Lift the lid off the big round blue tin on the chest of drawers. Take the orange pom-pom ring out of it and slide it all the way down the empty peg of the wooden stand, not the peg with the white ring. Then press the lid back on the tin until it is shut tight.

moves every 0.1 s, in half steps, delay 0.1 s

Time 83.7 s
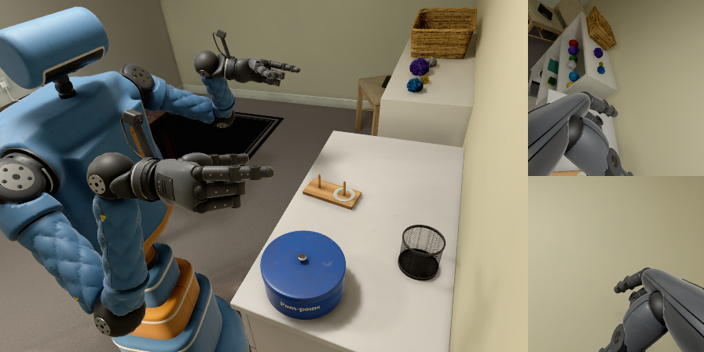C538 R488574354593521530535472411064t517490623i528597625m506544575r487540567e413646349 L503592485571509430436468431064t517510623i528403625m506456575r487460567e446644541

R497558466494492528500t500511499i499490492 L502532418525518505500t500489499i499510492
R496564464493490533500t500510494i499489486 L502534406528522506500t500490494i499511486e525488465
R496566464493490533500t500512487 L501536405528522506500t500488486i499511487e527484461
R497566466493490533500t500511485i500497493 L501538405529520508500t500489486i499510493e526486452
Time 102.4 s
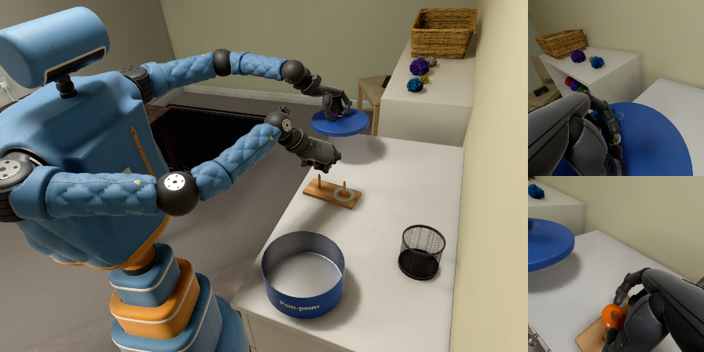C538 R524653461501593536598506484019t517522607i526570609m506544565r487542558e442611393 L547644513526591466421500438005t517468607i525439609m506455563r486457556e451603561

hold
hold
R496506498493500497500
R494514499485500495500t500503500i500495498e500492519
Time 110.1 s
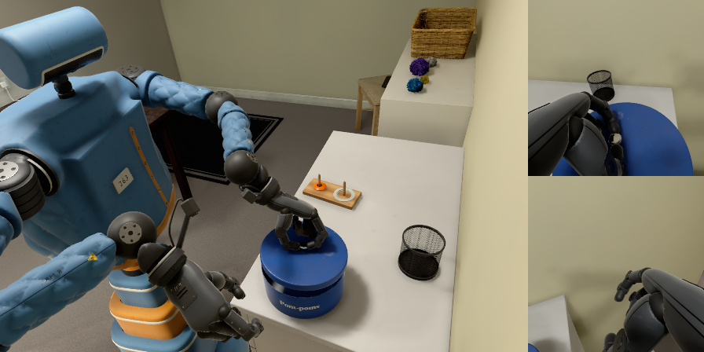C538 R481629334558579522535500406029t518515608i527578609m506544575r487540567e376601309 L506649381504590456401497484005t518469607i525439609m506455563r486457556e459606475

L494516502
L493512500
L493508500
L496508500504500495500
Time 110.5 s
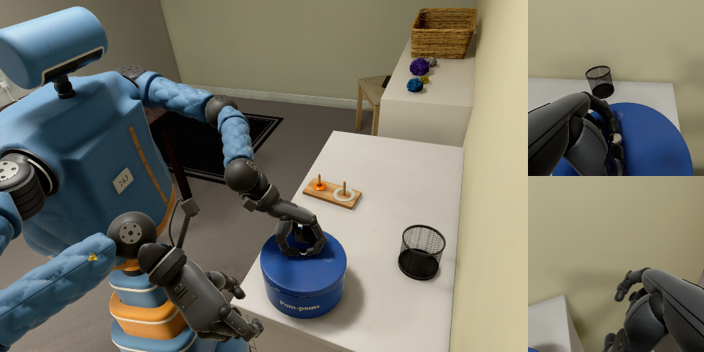C538 R481629334557579521535500406029t518515608i527578609m506544575r487540567e376601309 L505652380505590456401497484005t518469607i525439609m506455563r486457556e459608474

L496510500506500491500
L497512502505500492500
L498512504504500495500
L498514504
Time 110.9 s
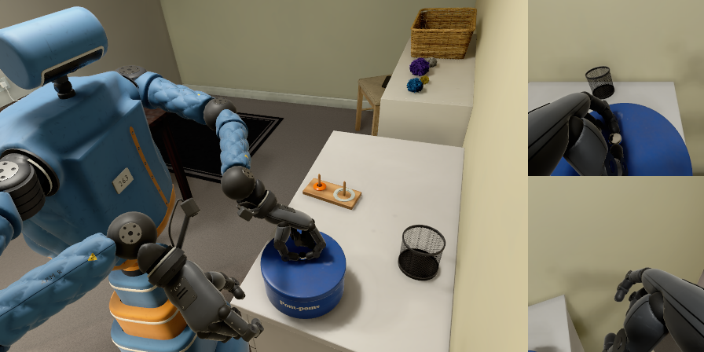C538 R481629334558579521535500406029t518515608i527578609m506544575r487540567e376601309 L505656380509591460401503484005t518469607i525439609m506455563r486457556e457609473

L498516504
L498522504
L499526503
R501498502 L501526502t499492498i499509496
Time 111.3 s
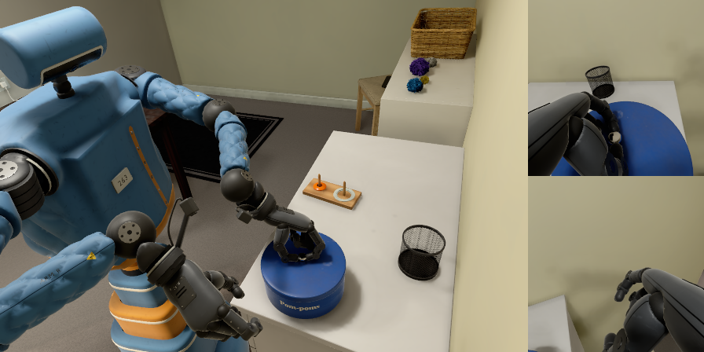C538 R480629334558579521535500406029t518515608i527578609m506544575r487540567e376601309 L505656380510591459401503484005t519468605i525438608m506455563r486457556e457610472

L502526503
hold
hold
Rt499497503i500503503 L500514504t500494500i499507498
Ri500504504 L500502504t500498500i500503499
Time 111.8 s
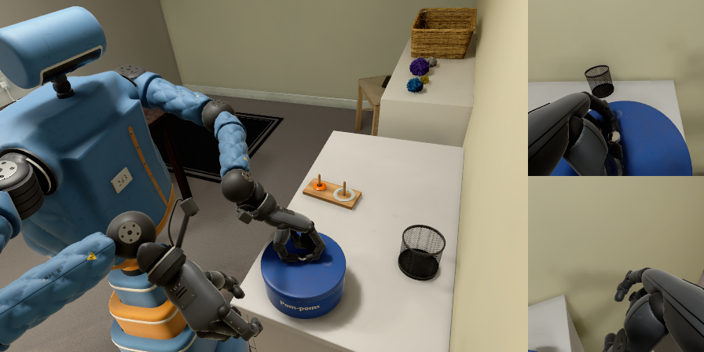C538 R480629334558579521535500406030t518515608i527578609m506544575r487540567e377601309 L505657380509591459401503484005t519468605i525438608m506455563r486457556e457610472

Rt500497503 L500498504t500501500i500499500
L499494503t500501500e501492497
L498490504t500502499i500498500
L498482504t500502500i500497500
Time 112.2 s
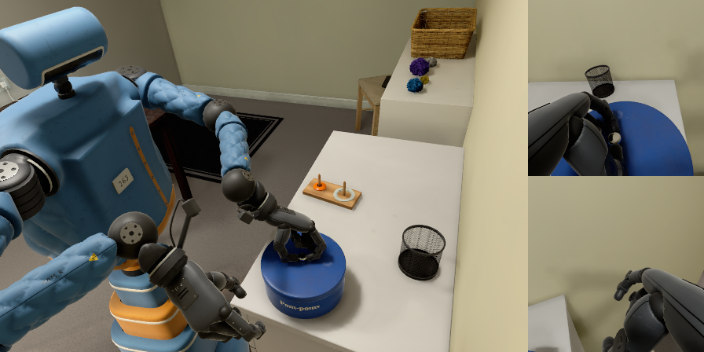C538 R481629334557579522535500406035t517511612i527582613m506544575r487540567e376601309 L505656380509591460401503484007t518470606i525437608m506455563r486457556e457609472

L497464507t500506501i500493500m500500502r500501502
L496446509t500510503i501488501m500501506r500501505
L495422515498500501500t499516507i501485505m500500506r500502506
L495406522t499511505m500500506r500502506e515448519
